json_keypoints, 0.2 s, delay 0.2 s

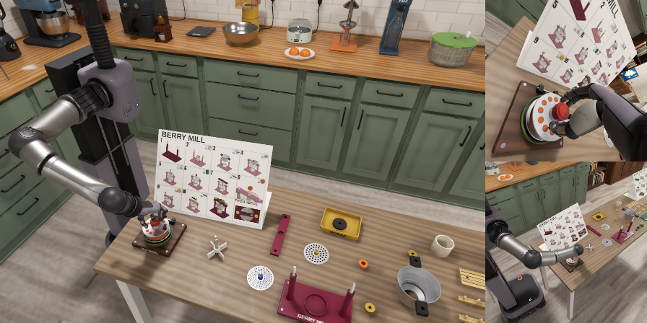R 449 -329 95, -1 -1 -100, 40 92 -2, 39, tips 13 14 104, 21 66 106, 5 66 105, -8 35 50. Base. Camera 1029 -807 921, -35 68 -64, 89 45 -1
{"arm": {"points": [449.6, -327.0, 214.9, 436.8, -355.7, 95.3, 460.2, -301.3, 94.4], "thumb": [13.5, 14.2, 104.1], "index": [20.7, 66.0, 105.8], "middle": [4.9, 66.2, 105.4], "ring": [-8.2, 35.0, 49.7]}, "base": [0.0, 0.0, 0.000]}

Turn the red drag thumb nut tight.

{"arm": {"points": [450.6, -325.9, 215.7, 467.7, -351.3, 95.8, 434.4, -301.0, 95.5], "thumb": [13.4, 12.9, 104.0], "index": [20.2, 66.1, 105.8], "ring": [-8.2, 33.6, 55.5]}, "base": [0.1, 0.1, 0.000]}
